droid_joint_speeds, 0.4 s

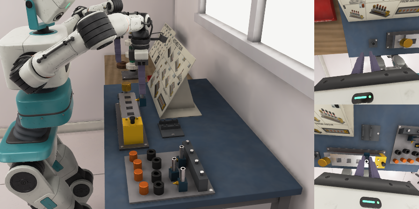R joints 127 30 -112 103 120 -83 70, 421 -121 173, 0 -1 -100, -9 -100 1, 14. L joints 113 66 -88 121 -70 105 -119, 353 284 180, 0 0 -100, 7 -100 0, 21. Torso joints 332. Base. Camera 294 -1216 627, 15 89 -43, 99 -17 -1

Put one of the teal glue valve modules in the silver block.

[-0.03, -0.68, 0.17, -0.16, 0.15, 0.16, 0.48, 1.00, 0.00, 0.00, 0.00, 0.00, 0.00, 0.00, 0.00, 0.84, 0.002, 0.000, 0.000, 0.000]
